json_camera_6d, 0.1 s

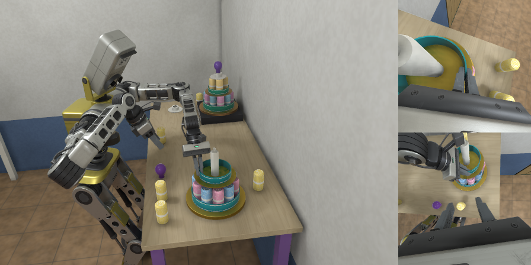R -154 36 1155, 49 67 56, 35 44 -83, 51. L 3 165 1259, 16 98 -11, -98 14 -17, 5. Base. Camera 1707, -5 -87 -48
{"right": {"position": [-0.154, 0.036, 1.155], "rotation": [0.801, -0.599, 0.021, 0.350, 0.440, -0.827], "gripper": 0.051}, "left": {"position": [0.003, 0.165, 1.259], "rotation": [0.151, -0.136, -0.979, -0.976, 0.137, -0.169], "gripper": 0.005}, "base": [0.000, 0.000, 0.000]}

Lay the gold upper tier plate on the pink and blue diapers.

{"right": {"position": [-0.154, 0.036, 1.155], "rotation": [0.801, -0.599, 0.021, 0.350, 0.440, -0.827], "gripper": 0.051}, "left": {"position": [0.004, 0.172, 1.264], "rotation": [0.150, -0.136, -0.979, -0.976, 0.139, -0.169], "gripper": 0.000}, "base": [0.000, 0.000, 0.000]}
